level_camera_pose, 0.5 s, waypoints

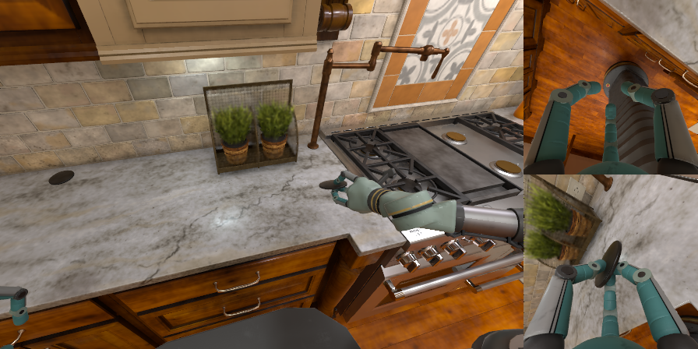R 230 463 465, -28 53 80, 17 85 -50, 2, tips 0 -16 146, 4 2 145, -6 2 145. L -440 449 95, 0 100 0, 27 0 96, 35, tips 0 26 147, 22 -12 147, -22 -13 147. Base. Head -14 41. Camera 587, 0 66 75, 100 0 0
R558616366472553580517585450002t500500500i500500500m500500500 L390612274500600500527500596035t500500500i500500500m500500500 B500500500 E500500

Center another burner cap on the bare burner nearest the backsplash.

R558616366472553580517585450014t500518490i476488481m523489482 L390612274500600500527500596036t500501500 B500343500
